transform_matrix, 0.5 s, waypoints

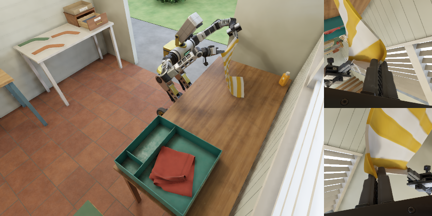R 491 -123 404, 56 81 -20, -71 34 -61, 3. L 483 140 401, 58 -79 -20, 70 36 62, 3. Base. Camera 942 -1356 1180, -45 50 -74, 78 62 -5
right matrix: 0.426 -0.714 0.555 0.491 -0.485 0.338 0.807 -0.123 -0.764 -0.613 -0.202 0.404; gripper: 0.003
left matrix: 0.416 0.699 0.582 0.483 0.498 0.361 -0.789 0.140 -0.761 0.618 -0.198 0.401; gripper: 0.003
base: 0.000 0.000 0.000

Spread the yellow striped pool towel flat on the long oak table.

right matrix: 0.251 -0.713 0.655 0.501 -0.288 0.591 0.754 -0.124 -0.924 -0.378 -0.057 0.480; gripper: 0.000
left matrix: 0.250 0.688 0.681 0.495 0.299 0.614 -0.731 0.141 -0.921 0.386 -0.052 0.478; gripper: 0.000
